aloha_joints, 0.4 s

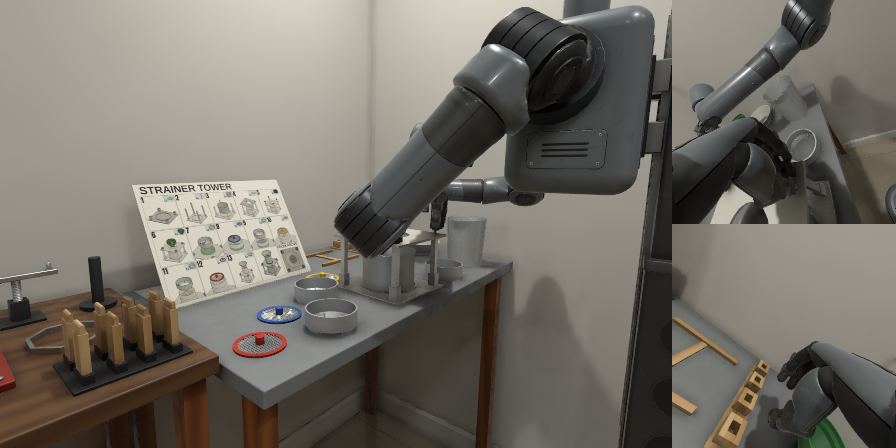R joints 22 44 -22 85 20 -47 37, 698 -374 106, 24 -4 -97, 96 -12 24, 38, tips 16 20 123, 26 74 125, 6 74 125, -13 40 66. L joints 38 22 -63 129 36 -81 20, 342 -133 167, 0 3 -100, -29 96 3, 22, tips 17 -29 123, 25 -66 124, 6 -68 124, -14 -43 56. Torso joints 673. Base. Camera -35 775 312, 60 -79 -15, -80 -61 0
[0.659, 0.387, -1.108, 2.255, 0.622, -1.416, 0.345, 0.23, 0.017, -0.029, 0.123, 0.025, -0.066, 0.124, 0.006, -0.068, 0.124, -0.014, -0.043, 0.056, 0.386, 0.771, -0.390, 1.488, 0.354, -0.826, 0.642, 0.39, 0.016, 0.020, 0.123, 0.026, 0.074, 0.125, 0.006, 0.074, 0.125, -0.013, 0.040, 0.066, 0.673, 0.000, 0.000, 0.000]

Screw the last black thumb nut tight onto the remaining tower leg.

[0.656, 0.388, -1.113, 2.248, 0.617, -1.407, 0.342, 0.07, 0.018, -0.042, 0.119, 0.025, -0.060, 0.122, 0.006, -0.060, 0.121, -0.013, -0.043, 0.056, 0.387, 0.770, -0.390, 1.486, 0.355, -0.825, 0.641, 0.39, 0.016, 0.019, 0.123, 0.026, 0.074, 0.125, 0.006, 0.074, 0.125, -0.013, 0.040, 0.066, 0.673, 0.000, 0.000, 0.000]
